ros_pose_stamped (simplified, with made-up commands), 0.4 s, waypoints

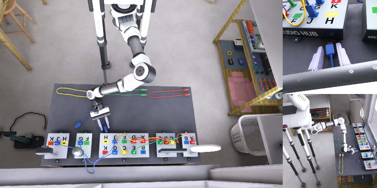R 772 -133 797, 81 25 -53, 29 -96 0, 32. Base. Camera 1049 -52 1980, -38 13 -92, 8 99 10
pose: {position: {x: 0.7716, y: -0.1328, z: 0.7969}, orientation: {x: -0.865, y: -0.128, z: -0.479, w: 0.073}}
gripper: {position: 0.0317}
base: {forward: 0.0000, left: 0.0000, turn_left: 0.000}

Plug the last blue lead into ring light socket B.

pose: {position: {x: 0.7713, y: -0.1331, z: 0.7968}, orientation: {x: -0.865, y: -0.127, z: -0.479, w: 0.073}}
gripper: {position: 0.0013}
